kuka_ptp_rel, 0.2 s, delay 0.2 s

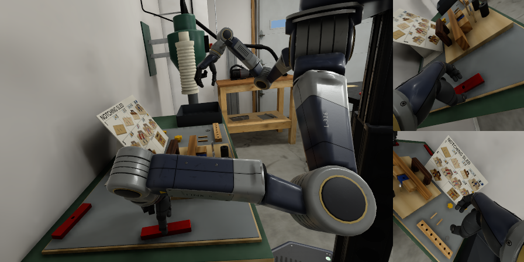R joints 47 67 -43 97 71 -99 -8, 503 -218 296, 0 0 -100, 77 64 0, 42, tips 15 18 124, 23 75 125, 6 75 125, -10 40 66, -22 39 60. L joints 86 45 -67 80 77 -91 -76, 402 402 48, 0 0 -100, -51 86 0, 40, tips 15 -19 124, 24 -74 125, 6 -74 125, -10 -40 66, -21 -39 59. Torso joints 634. Base. Camera 131 722 417, 41 -85 -33, -91 -40 -11

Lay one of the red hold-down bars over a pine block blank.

R: GRIP(42.3)
L: PTP_REL {A1 0.02, A2 -0.56, A3 -0.26, A4 -0.62, A5 -0.44, A6 0.54, A7 -0.75}
L: GRIP(33.3)
L: SET_thumb({thumb_x 0.0, thumb_y -1.0, thumb_z 0.0})
L: SET_index({index_x 0.0, index_y 0.5, index_z 0.0})
L: SET_middle({middle_x 0.0, middle_y 0.6, middle_z 0.0})
